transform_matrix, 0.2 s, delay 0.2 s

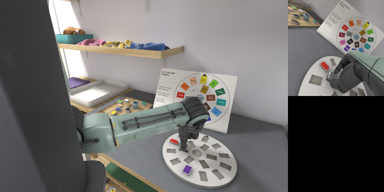R 268 -388 41, 1 0 -100, 87 -50 1, 9, tips 20 38 149, 21 76 150, 8 54 76, -13 52 67. Base. Camera -204 -163 484, 91 -10 -40, -11 -99 0
matrix: 0.502 0.865 0.010 0.268 0.865 -0.502 0.000 -0.388 0.005 0.009 -1.000 0.041; gripper: 0.009; thumb: 0.020 0.038 0.149; index: 0.021 0.076 0.150; middle: 0.008 0.054 0.076; ring: -0.013 0.052 0.067
base: 0.000 0.000 0.000

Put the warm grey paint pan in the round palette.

matrix: 0.515 0.857 -0.002 0.265 0.857 -0.515 0.002 -0.388 0.000 -0.003 -1.000 0.034; gripper: 0.000; thumb: 0.020 0.040 0.149; index: 0.021 0.074 0.150
